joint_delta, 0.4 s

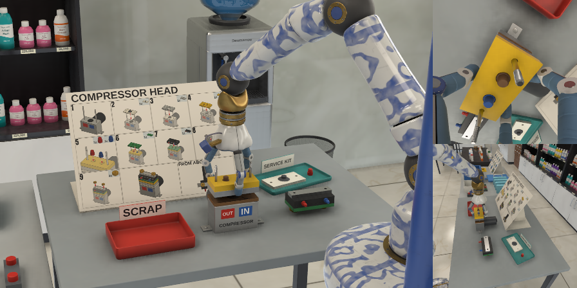R joints -11 33 7 97 -6 50 36, 527 138 109, 1 -1 -100, 97 -26 1, 66, tips 0 -46 147, 32 21 146, -32 21 146. Torso joints 540. Base. Camera -753 1001 797, 79 -50 -36, -54 -84 1

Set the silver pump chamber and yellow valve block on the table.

R505438506454513608488482t500514498i490492497m510493497 B500500500
